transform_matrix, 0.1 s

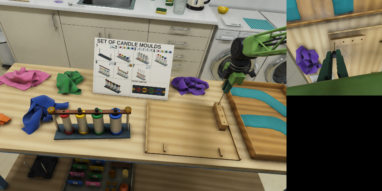R 908 -263 142, 0 0 -100, -96 29 0, 13. Base. Camera 396 417 760, 66 -31 -68, -36 -93 8
matrix: -0.289 -0.957 -0.004 0.908 -0.957 0.289 0.002 -0.263 0.000 0.005 -1.000 0.142; gripper: 0.013
base: 0.000 0.000 0.000

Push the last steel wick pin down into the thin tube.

matrix: -0.290 -0.957 -0.004 0.907 -0.957 0.290 0.001 -0.263 0.000 0.004 -1.000 0.168; gripper: 0.000
